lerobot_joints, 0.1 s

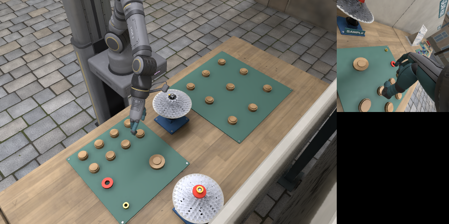R joints -18 14 -45 110 -25 33 60, 454 -229 151, 0 0 -100, 42 -91 0, 32, tips 13 8 92, 13 70 92, 5 37 62. Torso joints 503. Base. Camera 915 -550 892, -45 46 -77, 70 71 1
{"j1.pos": -18.1, "j2.pos": 14.0, "j3.pos": -44.7, "j4.pos": 110.4, "j5.pos": -25.2, "j6.pos": 33.4, "j7.pos": 59.8, "grip.pos": 40, "thumb_x.pos": 12.7, "thumb_y.pos": 8.5, "thumb_z.pos": 91.7, "index_x.pos": 12.8, "index_y.pos": 70.4, "index_z.pos": 92.4, "middle_x.pos": 5.0, "middle_y.pos": 36.6, "middle_z.pos": 62.4, "t1.pos": 502.7, "forward.pos": 0.0, "left.pos": 0.0, "turn_left.pos": 0.0}

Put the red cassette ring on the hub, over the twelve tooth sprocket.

{"j1.pos": -2.2, "j2.pos": 24.1, "j3.pos": -38.5, "j4.pos": 102.4, "j5.pos": -13.0, "j6.pos": 28.3, "j7.pos": 46.6, "grip.pos": 41, "thumb_x.pos": 12.7, "thumb_y.pos": 8.4, "thumb_z.pos": 92.0, "index_x.pos": 12.8, "index_y.pos": 70.3, "index_z.pos": 92.4, "middle_x.pos": 5.0, "middle_y.pos": 36.6, "middle_z.pos": 62.5, "t1.pos": 502.7, "forward.pos": 0.2, "left.pos": 0.1, "turn_left.pos": 0.0}
